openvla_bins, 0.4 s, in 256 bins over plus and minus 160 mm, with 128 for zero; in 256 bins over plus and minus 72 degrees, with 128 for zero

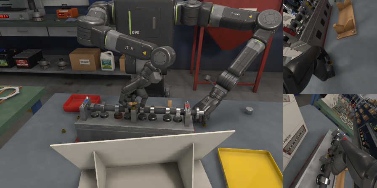R -30 54 750, 3 87 50, -99 -4 12, 2, tips 18 34 106, 19 57 108, 7 44 70, -10 40 62, -21 40 56. L 264 129 928, 3 87 50, 92 -22 33, 12, tips 17 -28 106, 17 -66 108, 6 -43 73, -10 -41 63, -22 -40 56. Base. Camera 582, -2 -86 -50

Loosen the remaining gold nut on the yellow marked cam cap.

128 128 128 128 128 128 0 128 128 128 128 128 128 128 128 125 128 128 126 128 128 126 128 122 124 128 128 128 30 128 128 128 128 128 128 128 128 128 128 128 130 129 129 129 128 128 128
